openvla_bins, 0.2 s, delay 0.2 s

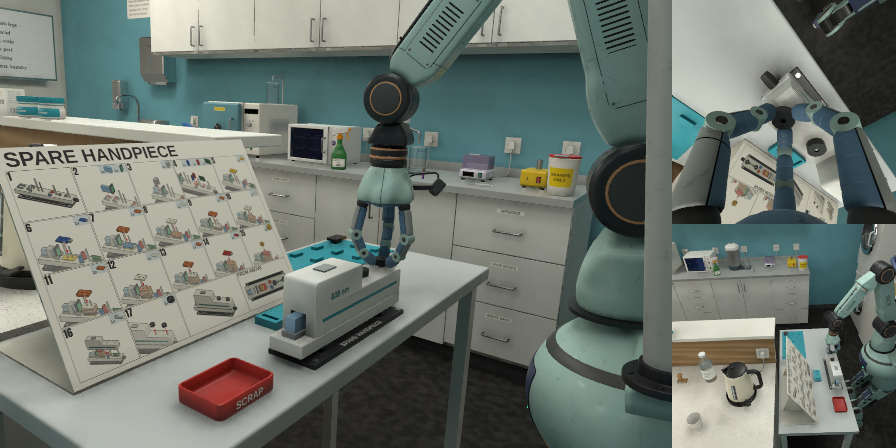R 75 53 867, -4 97 22, -26 20 -94, 19, tips 0 -18 146, 15 9 146, -14 10 145. Base. Camera 327, 4 -98 -22

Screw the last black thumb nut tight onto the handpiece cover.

128 128 128 123 215 147 8 128 128 128 128 128 128 128 128 128 128 128 128
